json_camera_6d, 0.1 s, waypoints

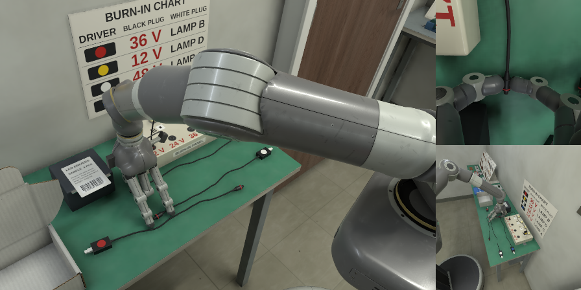R -216 120 962, -6 76 65, 64 53 -56, 6, tips 0 -18 157, 30 115 165, 0 12 160, -30 115 165. Base. Camera 754, 8 -74 -67
{"arm": {"position": [-0.216, 0.120, 0.962], "rotation": [0.766, -0.380, 0.518, 0.639, 0.531, -0.556], "gripper": 0.006, "thumb": [0.000, -0.018, 0.157], "index": [0.030, 0.115, 0.165], "middle": [0.000, 0.012, 0.160], "ring": [-0.030, 0.115, 0.165]}, "base": [0.000, 0.000, 0.000]}

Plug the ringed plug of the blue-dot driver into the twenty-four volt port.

{"arm": {"position": [-0.216, 0.120, 0.962], "rotation": [0.766, -0.380, 0.518, 0.639, 0.531, -0.556], "gripper": 0.000, "thumb": [0.000, -0.015, 0.157], "index": [0.030, 0.107, 0.170], "middle": [0.000, 0.008, 0.157], "ring": [-0.030, 0.107, 0.170]}, "base": [0.001, 0.000, 0.000]}
